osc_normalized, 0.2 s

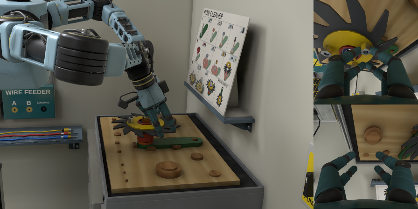R 449 -199 178, 42 0 -91, 0 100 0, 42, tips 19 -29 131, 19 29 131, -19 28 131, -19 -29 131. L 470 67 132, 16 -34 -93, 91 41 1, 13, tips 19 14 131, 19 -15 131, -19 -6 128, -19 5 128. Base. Camera 217 -1198 563, 19 93 -30, 98 -19 4

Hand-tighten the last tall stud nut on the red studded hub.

[0.000, 0.000, 0.000, 0.000, 0.000, 0.000, 0.26, 0.000, 0.000, 0.000, 0.000, 0.000, 0.000, 0.000, 0.000, 0.000, 0.000, 0.000, 0.000, -0.036, 0.001, -0.001, -0.004, 0.009, -0.632, 1.00, 0.000, 0.000, 0.000, 0.000, 0.000, 0.000, 0.000, 0.000, 0.000, 0.000, 0.000, 0.000, 0.000, 0.000, 0.000]
